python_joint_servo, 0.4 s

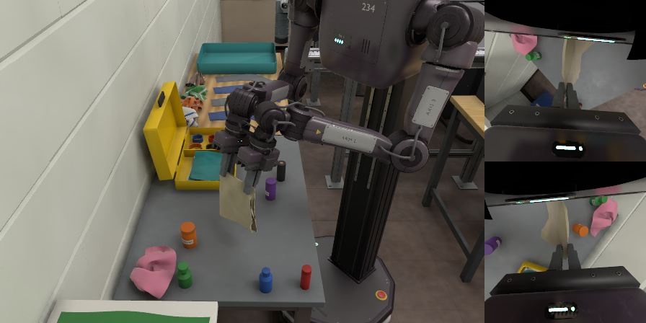R joints 2 6 -19 110 -9 -91 -62, 488 -113 228, 33 1 -95, 94 2 33, 10. L joints 17 5 -48 98 22 -93 -63, 486 -9 229, 33 1 -94, -94 -1 -33, 4. Torso joints 929. Base. Camera 996 616 905, -50 -64 -59, -78 62 -2
right.servo_j([0.027, 0.105, -0.339, 1.911, -0.161, -1.584, -1.076])
right.gripper.move(0.010)
left.servo_j([0.294, 0.086, -0.838, 1.707, 0.383, -1.624, -1.098])
left.gripper.move(0.004)
torso.move(0.929)
base.move(0.000, 0.000, 0.000)

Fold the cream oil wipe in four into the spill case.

right.servo_j([0.036, 0.123, -0.352, 1.919, -0.140, -1.585, -1.039])
right.gripper.move(0.005)
left.servo_j([0.296, 0.074, -0.820, 1.704, 0.362, -1.608, -1.128])
left.gripper.move(0.006)
